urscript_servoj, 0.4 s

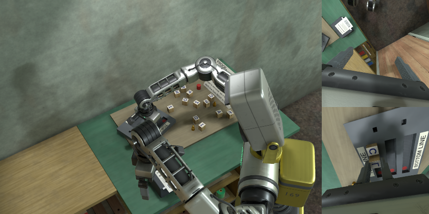R joints 99 37 -112 77 -83 84 -25, 514 -264 71, -8 -16 -98, 89 -45 0, 25. L joints -21 144 55 82 139 -110 37, 372 233 448, 0 0 -100, 0 100 0, 110. Torso joints 381. Base. Camera 160 836 1453, 18 -65 -74, -97 -23 -4
servoj([1.7268, 0.6438, -1.9606, 1.3470, -1.4530, 1.4733, -0.4351]) # right
rq_move(197) # right
servoj([-0.3749, 2.5146, 0.9565, 1.4243, 2.4306, -1.9196, 0.6507]) # left
rq_move(0) # left
set_torso([0.381])
set_base([0.000, 0.000, 0.0000])

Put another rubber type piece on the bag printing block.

servoj([1.7093, 0.6337, -1.9625, 1.3330, -1.4590, 1.4597, -0.4357]) # right
rq_move(255) # right
set_base([0.000, 0.000, -0.0004])
